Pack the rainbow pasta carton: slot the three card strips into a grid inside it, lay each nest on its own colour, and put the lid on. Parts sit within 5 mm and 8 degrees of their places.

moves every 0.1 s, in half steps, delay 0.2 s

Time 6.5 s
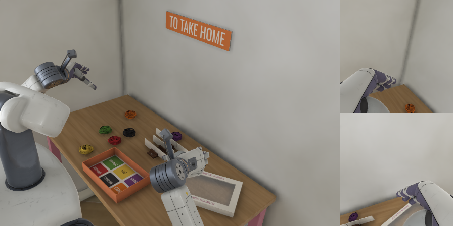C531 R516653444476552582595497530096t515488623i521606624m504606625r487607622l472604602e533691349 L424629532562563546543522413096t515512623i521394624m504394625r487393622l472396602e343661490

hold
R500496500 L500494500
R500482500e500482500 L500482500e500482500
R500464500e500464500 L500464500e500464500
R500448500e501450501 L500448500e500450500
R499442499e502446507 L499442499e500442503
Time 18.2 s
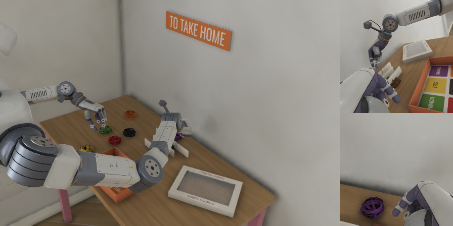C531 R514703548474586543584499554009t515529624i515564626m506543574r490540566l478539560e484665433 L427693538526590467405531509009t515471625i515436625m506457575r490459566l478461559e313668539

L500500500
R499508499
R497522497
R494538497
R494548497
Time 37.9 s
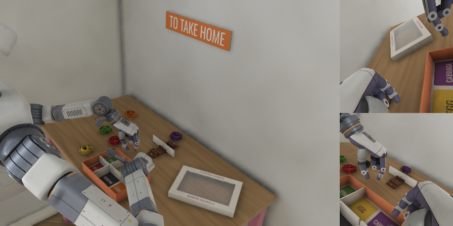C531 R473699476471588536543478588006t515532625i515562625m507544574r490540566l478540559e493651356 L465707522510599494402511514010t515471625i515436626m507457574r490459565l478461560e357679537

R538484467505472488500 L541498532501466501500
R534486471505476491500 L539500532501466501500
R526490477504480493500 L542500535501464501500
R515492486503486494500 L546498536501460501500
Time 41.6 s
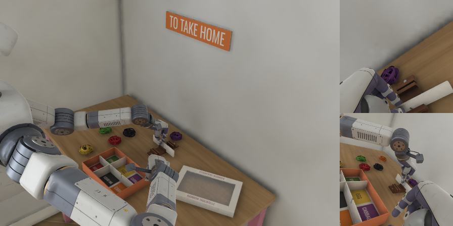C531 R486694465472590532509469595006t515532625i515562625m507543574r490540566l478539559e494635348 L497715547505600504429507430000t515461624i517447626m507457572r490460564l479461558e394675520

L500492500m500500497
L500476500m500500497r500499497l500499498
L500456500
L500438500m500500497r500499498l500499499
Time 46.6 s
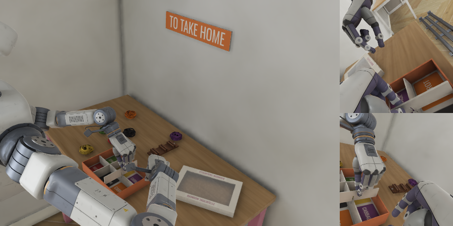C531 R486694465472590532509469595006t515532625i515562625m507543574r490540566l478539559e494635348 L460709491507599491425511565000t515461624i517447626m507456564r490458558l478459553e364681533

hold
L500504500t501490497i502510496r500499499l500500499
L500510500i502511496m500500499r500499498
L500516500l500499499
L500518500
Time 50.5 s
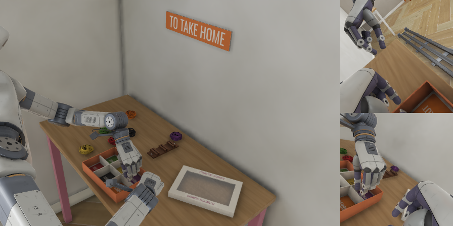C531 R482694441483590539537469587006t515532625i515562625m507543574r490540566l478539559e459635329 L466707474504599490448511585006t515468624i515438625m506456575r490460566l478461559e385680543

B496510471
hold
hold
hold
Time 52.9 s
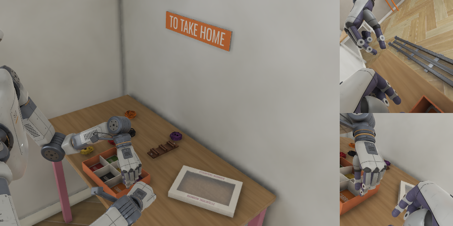C531 R478694432488590541547469583006t515532625i515562625m507543574r490540566l478539559e438635323 L466707467503599489458511590006t515468624i515438625m506456575r490460566l478461559e387699509

R503500511500496500500 L491500513500496500500t500511500i500489500e488500522
R507500528500490500500 L478500531501492501500t500523500i499477500e474502550
R513500555500480500500 L456502558500484503500t500526500i499474500e452500586
R517500574500474500500 L440502576500480503500i500483500e431494607
R522500589500468500500 L428504589500476506500e413492597
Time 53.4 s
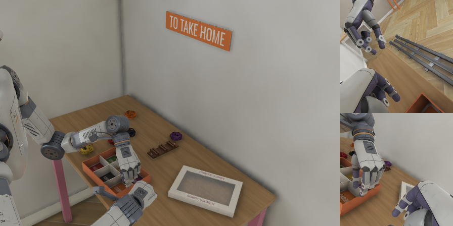C531 R479694434486590541544469584006t515532625i515562625m507543574r490540566l478539559e440636324 L464707469503599490455510589021t515478625i515428626m506456575r490460566l478461559e385699514

R524500594500466500500 L426502592500474506500e405494570
R523500591500466500500 L424502593500474506500e399496550
R522500584500470500500 L423502595502474504500e396492544
R515502564500476500500 L425504596503474505500e395486540
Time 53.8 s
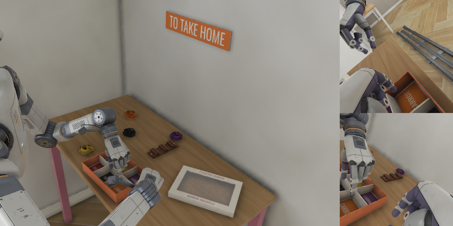C531 R483694450478590537527469591006t515532625i515562625m507543574r490540566l478539559e453645338 L451708486502600491442509581048t515496624i515411626m506456575r490460566l478461559e369698531

R511500545500484500500 L424504593503474505500e394478534
R505500521 L423502595503474505500e392472527
L424502593502474504500e392468522
R500500497500500497500 L425502596500474506500e396466514
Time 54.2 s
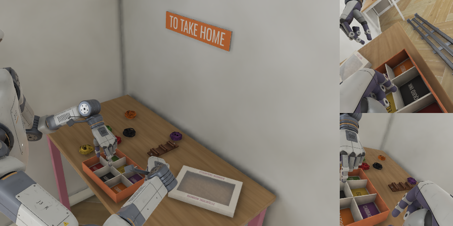C531 R486694464472590533510469595006t515532625i515562625m507543574r490540566l478539559e462650353 L436708505500600492428506569048t515496624i515411626m506456575r490460566l478461559e348696540

R500500500 L426504595500474506500e401464506
L429504592503476505500e409464497
L432504585503478505500e420468490
L446502567502482504500
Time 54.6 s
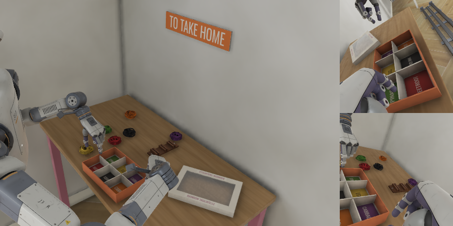C531 R486694464472591532509469595006t515532625i515562625m507543574r490540566l478539559e462650354 L421708524499600492417503555048t515496624i515411626m506456575r490460566l478461559e327689542

L461502546502486504500
L481500524
hold
hold
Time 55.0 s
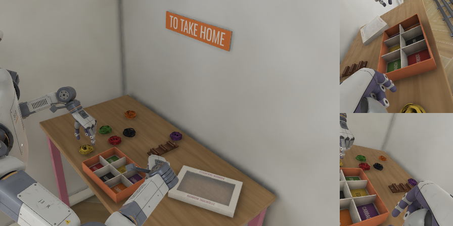C531 R486694465472591532509469595006t515532625i515562625m507543574r490540566l478539559e462650354 L410709537497600493410501544048t515496624i515411626m506456575r490460566l478461559e315684540

hold
L500518500
L500534500
L501550499
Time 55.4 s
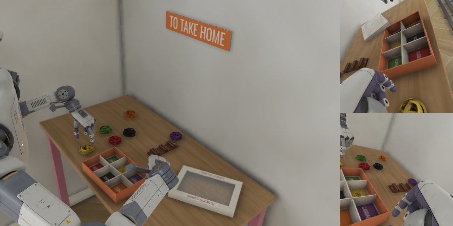C531 R486694465472591532509469595006t515532625i515562625m507543574r490540566l478539559e462650354 L409709538497600494410500543048t515496624i515411626m506456575r490460566l478461559e314684540

L503552500
L500552500
L500544500
L500526500
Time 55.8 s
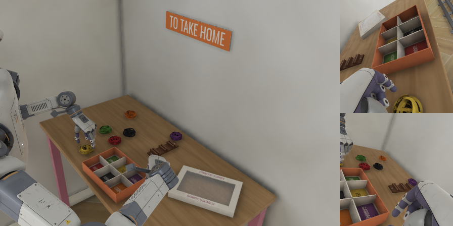C531 R486694465472591532509469595006t515532625i515562625m507543574r490540566l478539559e462650354 L410717538496600494410500543048t515496624i515411626m506456575r490460566l478461559e313685538

L500510500
hold
Lt500495500i500503499
hold
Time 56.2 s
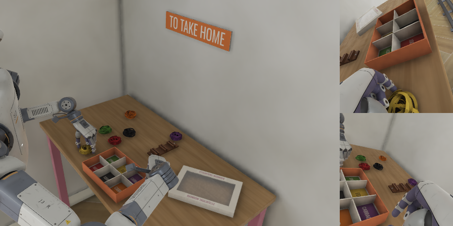C531 R486694465472591532509469595006t515532625i515562625m507543574r490540566l478539559e462650354 L409723538497600494410500543048t515496624i515411626m506456575r490460566l478461559e313686536

Lt500495500i500504500
Lt500495500i500506500
Li500506500
Lt500498500i500503500m500500499
Lt500494500i500505500m500500497r500500497l501499498
hold
Lt500493500i500506500m500500497r500500497l501500497
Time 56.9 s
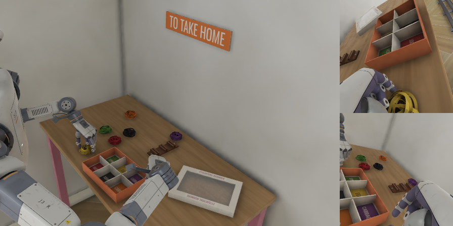C531 R486694465472591532509469595006t515532625i515562625m507543574r490540566l478539559e462650354 L410723538497600494410500543041t515492624i515415625m506456575r490460566l478461559e313686536

Lm500500497r500500497l500500498
hold
Li501506500m500500497r500500497l500499498
hold
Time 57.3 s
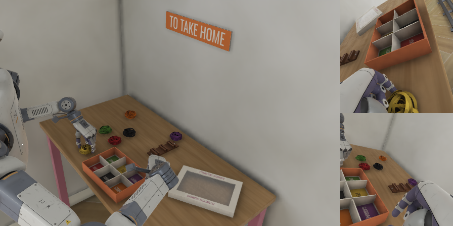C531 R486694465472591532509469595006t515532625i515562625m507543574r490540566l478539559e462650354 L409723538497600494410500543040t515491624i515416625m506456571r490460563l479461556e313686536

hold
L500486500t501494500m500500498r499499499l500499499
L500468500e502498504
L501440499e506496514
L509424492500498500500
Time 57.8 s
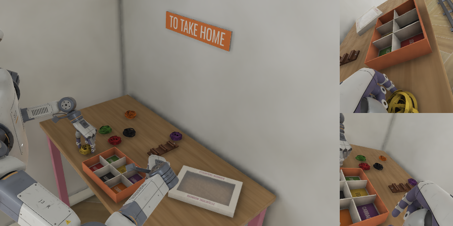C531 R486694465472591532509469595006t515532625i515562625m507543574r490540566l478539559e462650354 L409722538496600494410500543040t515491624i515416625m506456567r490460560l479460554e313686536

L537432474501492499500
L565458454503484500500
L586484437503480500500
L594496431503478500500e598550486
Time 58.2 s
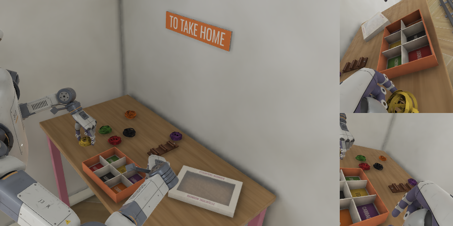C531 R486694465472591532509469595006t515532625i515562625m507543574r490540566l478539559e462650354 L412709537497600494409500541040t515491624i515416625m506456566r490459559l478459553e316685540

L595504430503478497500e602554467
L595504430503478497500e607552456
L594506431504478498500e606542450
L594506431504478498500
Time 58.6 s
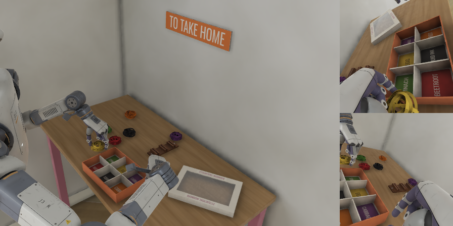C531 R486694465472591532509469595006t515532625i515562625m507543574r490540566l478539559e462650354 L430708524498600496404499527040t515491624i515416625m506456566r490459559l478459553e335694538

L593506433504478498500
L586504437504480498500
L565502451504484498500
L542502468501490499500
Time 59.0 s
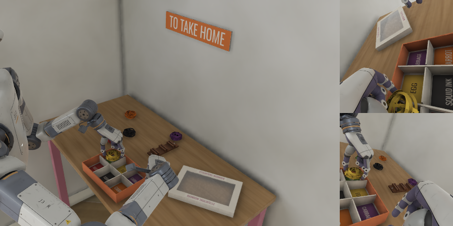C531 R486694465472591532509469595006t515532625i515562625m507543574r490540566l478539559e462650354 L448709510499600498401499513040t515491624i515416625m506456566r490459559l478459553e355701528

L522502485501494499500
hold
hold
hold
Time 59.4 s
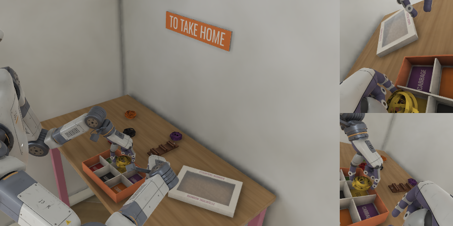C531 R486694465472591532509469595006t515532625i515562625m507543574r490540566l478539559e462650354 L458709503500600500400500504040t515491624i515416625m506456566r490459559l478459553e366703521

L497510500
L497522500
L499532501
L500536500
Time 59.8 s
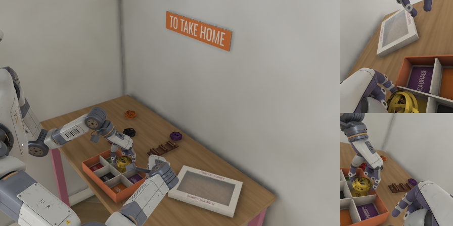C531 R486694465472591532509469595006t515532625i515562625m507543574r490540566l478539559e462650354 L458711503500600500400500504040t515491624i515416625m506456566r490459559l478459553e365703521

L500538500
L500536500
L500530500
L500524500
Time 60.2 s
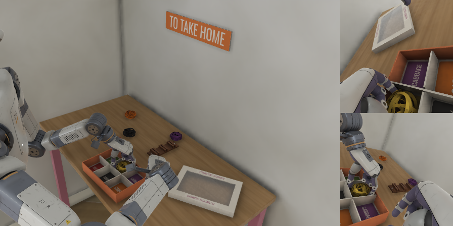C531 R486694465472591532509469595006t515532625i515562625m507543574r490540566l478539559e462650354 L458718503500600500400500504040t515491624i515416625m506456566r490459559l478459553e362703520

L500514500
hold
hold
Lt500496500i500505500
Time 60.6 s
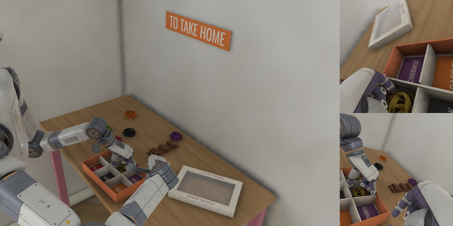C531 R486694465472591532509469595006t515532625i515562625m507543574r490540566l478539559e462650354 L458722503500600500400500504040t515491624i515416625m506456566r490459559l478459553e359704520

Lt500499500i500502500
Lt500501500i500499500
Lt500502500i500498500
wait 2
L500498500t500503500i500497500
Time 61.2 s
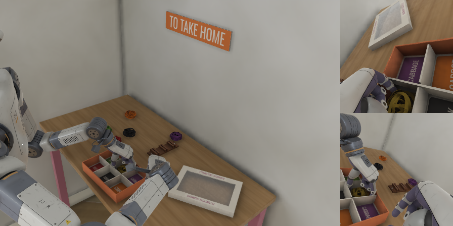C531 R486694465472591532509469595006t515532625i515562625m507543574r490540566l478539559e462650354 L458722503500600500400500504043t515493624i515414625m506456566r490459559l478459553e359704520

L500490500
L500480500
L500470500
L500462500i500499500m500500503r500500502l500501502
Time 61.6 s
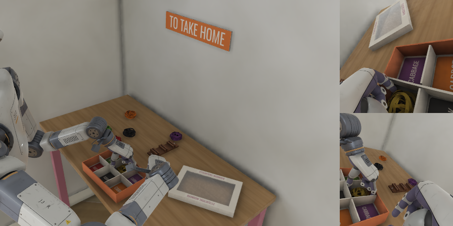C531 R486694465472591532509469595006t515532625i515562625m507543574r490540566l478539559e462650354 L458721503500600500400500504046t515495624i515411625m506456566r490459559l478459553e360704520

L500446506m500501505r500499503l500501504
L498436517497496500500m500500506r500500504
L497452554497486500500m500500505l501501503
L495480590497476500500r500500502l501501502
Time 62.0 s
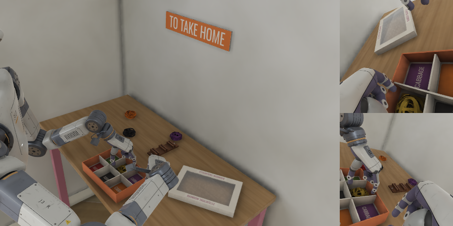C531 R486694465472591532509469595006t515532625i515562625m507543574r490540566l478539559e462650354 L458712504500600500400500504047t515496624i515410625m506457570r490459562l478460556e363703521

R500500500 L494500615497472500500r500500502
L494504618497472500500l500500501
L494502618499470499500e484492524
L495502616499470499500r500501501e490494520
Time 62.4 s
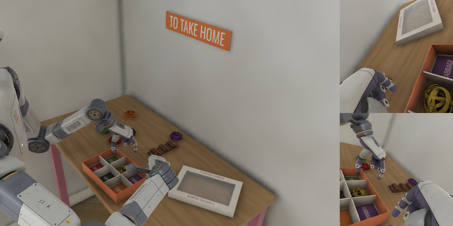C531 R486694465472591532509469595006t515532625i515562625m507543574r490540566l478539559e462650354 L457708521500600498401500489047t515496624i515410625m506456574r490459565l479461559e363702526

L494502618497470497500
L494504618496470499500
L494502618497470500500
L494502618497470500500
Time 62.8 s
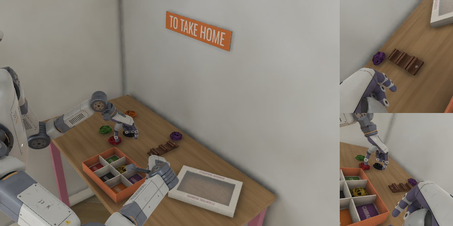C531 R486694465472591532509469595006t515532625i515562625m507543574r490540566l478539559e462650354 L456708544502600496405501469047t515496624i515410625m506456574r490460566l478461559e361700530

L495502611499472499500
L494502602499474499500
L496502582500480500500
L496502558500486500500
